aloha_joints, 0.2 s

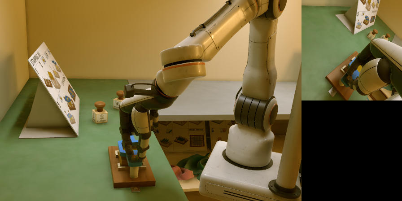R joints -72 6 110 -65 95 93, 332 380 92, 3 1 -100, 80 -60 2, 0, tips 4 51 175, 24 81 177, 9 64 89, -14 61 80, -31 59 72. Torso joints 416. Base. Camera 39 1063 467, 33 -89 -30, -93 -37 7
[-1.252, 0.104, 1.915, -1.142, 1.661, 1.617, 0.00, 0.004, 0.051, 0.175, 0.024, 0.081, 0.177, 0.009, 0.064, 0.089, -0.014, 0.061, 0.080, -0.031, 0.059, 0.072, 0.416, 0.000, 0.000, 0.000]

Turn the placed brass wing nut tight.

[-1.255, 0.048, 1.981, -1.140, 1.545, 1.546, 0.00, 0.020, 0.062, 0.174, 0.024, 0.073, 0.175, 0.009, 0.064, 0.091, -0.014, 0.061, 0.081, -0.030, 0.059, 0.073, 0.416, 0.000, 0.000, 0.000]
